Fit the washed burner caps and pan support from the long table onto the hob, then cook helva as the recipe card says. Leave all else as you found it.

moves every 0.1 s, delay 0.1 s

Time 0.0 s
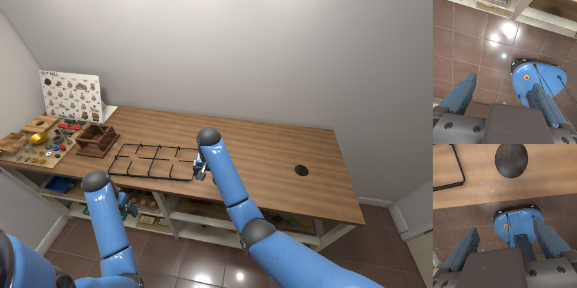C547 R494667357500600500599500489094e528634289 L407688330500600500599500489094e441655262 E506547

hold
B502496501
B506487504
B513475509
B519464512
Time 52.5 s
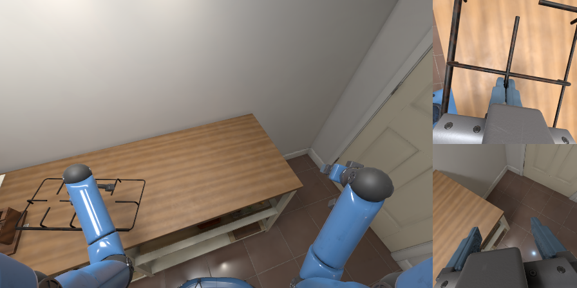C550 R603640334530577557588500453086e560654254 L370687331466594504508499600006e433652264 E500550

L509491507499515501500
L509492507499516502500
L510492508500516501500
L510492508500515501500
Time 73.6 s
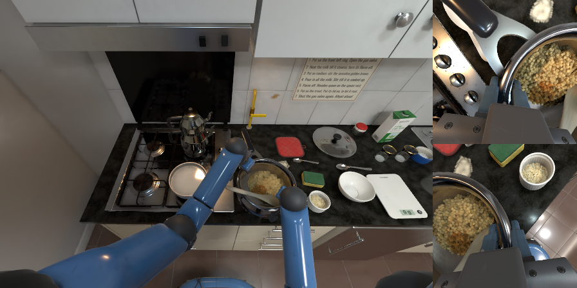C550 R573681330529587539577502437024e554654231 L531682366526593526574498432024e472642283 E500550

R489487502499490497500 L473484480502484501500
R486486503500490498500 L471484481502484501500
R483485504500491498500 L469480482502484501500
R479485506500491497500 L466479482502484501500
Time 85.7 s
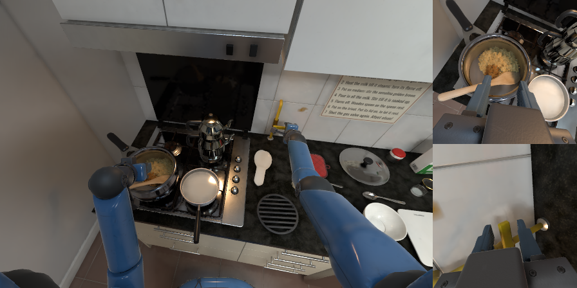C550 R594683432515550585492587451042e569623310 L434642343494575566600500509046e445655248 E500550

hold
hold
hold
hold
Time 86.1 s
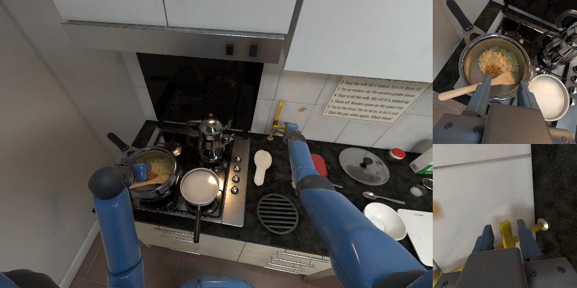C550 R594683433515550585492587451042e569623310 L434642344494574567600500509046e445655248 E500550

R500501501
hold
hold
hold
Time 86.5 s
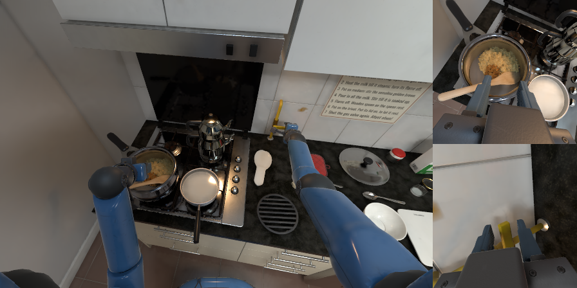C550 R594683433515550585492587451042e569623311 L434642344494574567600500509046e445655248 E500550

R500499500500500500460
R500499500500500500460
R500499500500500500460
hold
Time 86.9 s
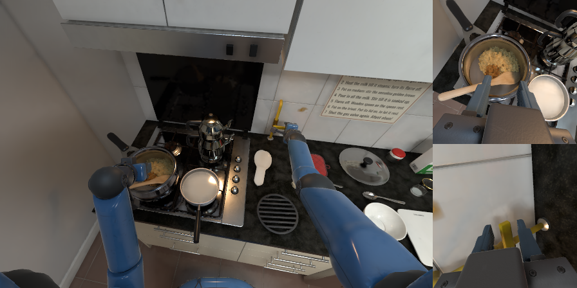C550 R594683433515550585492587451025e569623311 L434642344494574567600500509046e445655248 E500550

R500500499500500500468
R500498500501500500500
hold
hold
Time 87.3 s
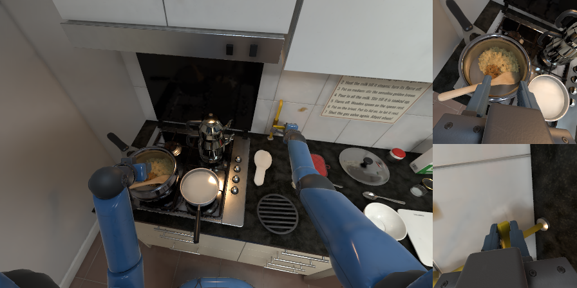C550 R594683432515550585492586451020e569623310 L434642344494574567600500509046e445655248 E500550

hold
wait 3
R500494500499496493500
R499489500498492487500
R498486501498489482500
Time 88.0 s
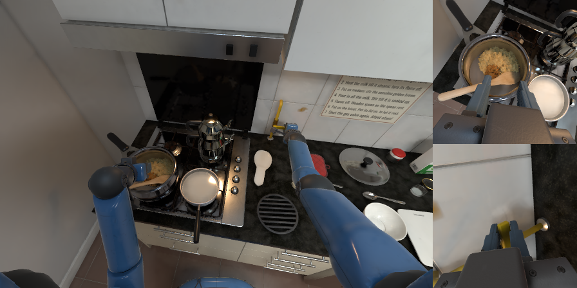C550 R594683432516551585497586449020e569624309 L434642343494574566600500509046e445655248 E500550

R497485501498488481500
R496485501498487481500
R495486500499487482500
R494486500499487482500
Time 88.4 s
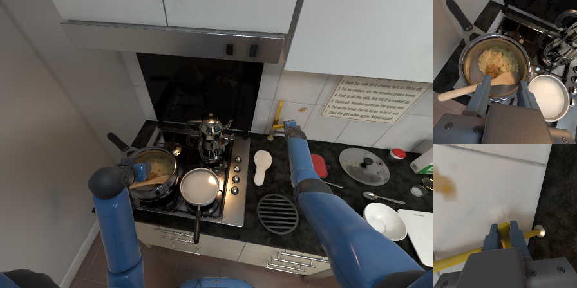C550 R593678433516551585525581447020e568627307 L434642343494575566600500509046e445655248 E500550

R493487500498488482500
R492487500497488482500
R492488500497488483500
R491489500497488483500
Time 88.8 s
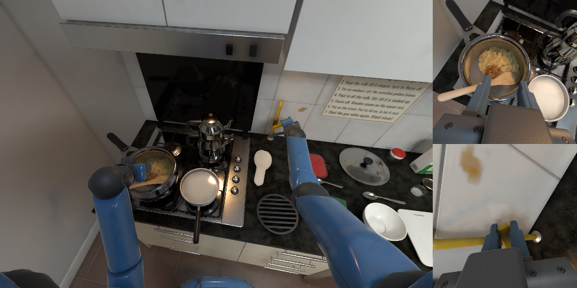C550 R591674433516550585552569450020e566628306 L434642343494575566600500509046e445655248 E500550

R491490500497488483500
R491490500496489483500
R490491500496489483500
R490492500496489483500
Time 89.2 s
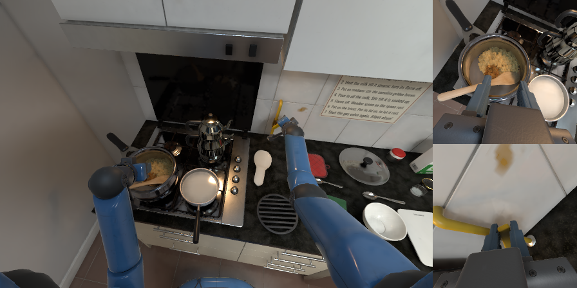C550 R588671434516549586574552457020e564629305 L434642343494575566600500509046e445655248 E500550

R490493500496489483500
R490493500496489483500
R489494500497489483500
R489494500497489482500
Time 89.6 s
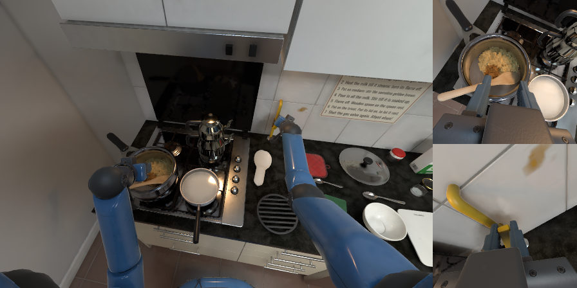C550 R584670434515550585589530467019e563629305 L434642343494575566600500509046e445655248 E500550

R489495501497490482500
R489496501497490483500
R489496501497490484500
R488497501497493487500
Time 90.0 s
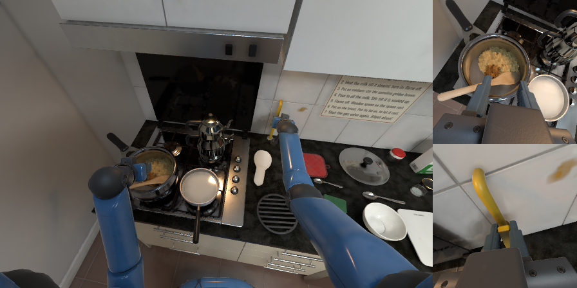C550 R581669435514549586598506480018e562629306 L434642344494574566600500509046e445655248 E500550

R487498501498495491500
R488498501
hold
hold
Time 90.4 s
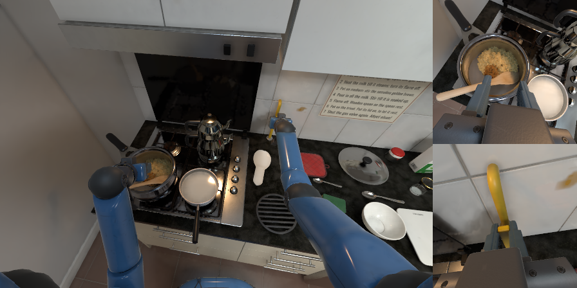C550 R578669435515550586599499484018e559629306 L434642344494574567600500509046e444655248 E500550

R489498501
R490498501499498496523
R494497500500499498500
R497497500500500501500
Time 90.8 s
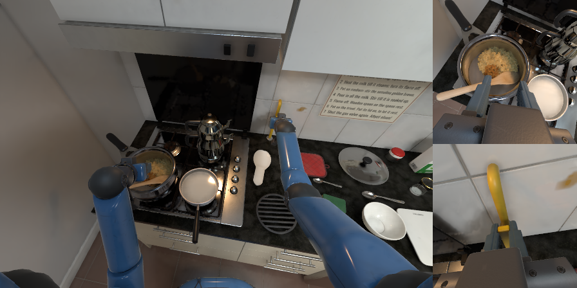C550 R579669435515550585599499483018e560629306 L434642344494574567600500509046e444655248 E500550

R497497500
hold
hold
hold
